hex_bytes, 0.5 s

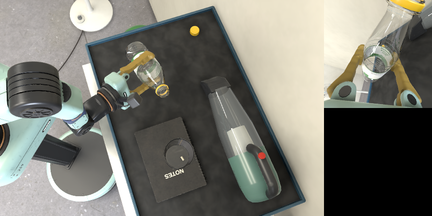R -25 631 289, 70 21 68, 19 87 -46, 59. Camera 1750, 1 96 28, 100 -1 0

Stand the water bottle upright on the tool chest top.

63C77F8338A16103F8827
